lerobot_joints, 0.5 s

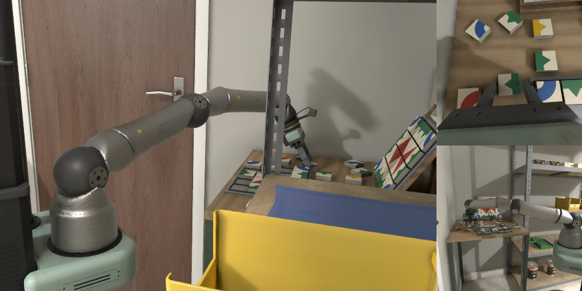R joints -21 72 -43 31 16 66 -124, 828 53 20, 33 -38 -86, -76 -65 0, 56. Torso joints 405. Base. Camera -231 -885 443, 56 78 -27, 82 -58 3
{"j1.pos": -21.4, "j2.pos": 72.1, "j3.pos": -43.2, "j4.pos": 31.3, "j5.pos": 16.1, "j6.pos": 66.0, "j7.pos": -123.6, "grip.pos": 51, "t1.pos": 404.9, "forward.pos": 0.0, "left.pos": 0.0, "turn_left.pos": 0.0}

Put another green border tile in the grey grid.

{"j1.pos": -21.5, "j2.pos": 72.2, "j3.pos": -43.1, "j4.pos": 31.5, "j5.pos": 16.0, "j6.pos": 65.7, "j7.pos": -123.4, "grip.pos": 34, "t1.pos": 404.9, "forward.pos": -0.1, "left.pos": 0.1, "turn_left.pos": 0.0}
